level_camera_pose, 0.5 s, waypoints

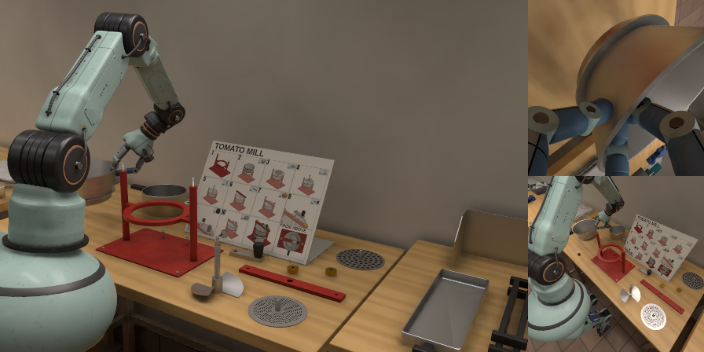R -443 432 1551, -66 75 -7, -74 -66 -8, 0, tips 0 -11 145, 5 3 145, -4 4 145. Base. Camera 616, 1 27 96, 100 -3 0
R389608638434575493426434492000t500500500i500500500m500500500 B500500500

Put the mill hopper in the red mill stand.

R408565626433573489428432489038t500527482i466481467m533479465
